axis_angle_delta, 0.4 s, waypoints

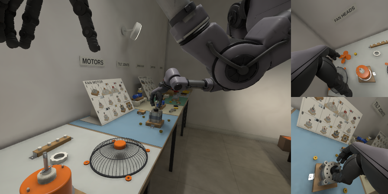R 353 -466 133, 1 0 -100, 59 -81 0, 38, tips 15 21 124, 23 73 125, 5 75 125, -11 40 66, -27 38 59. L 602 157 394, 0 0 -100, -100 0 0, 96, tips 15 12 123, 26 -105 124, 5 -106 125, -16 -106 122, -40 -102 103. Base. Camera 468 399 360, -5 -98 -20, -100 4 5

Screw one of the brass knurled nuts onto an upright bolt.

right position: 0.0 0.0 2.5; gripper: 3.6; thumb: 0.0 0.0 0.0; index: 0.0 0.1 0.0; middle: 0.0 -0.2 0.0; ring: 0.0 0.0 0.0; little: 0.0 0.0 0.0
left position: 0.0 0.0 0.0
base: 0.0 0.0 0.0
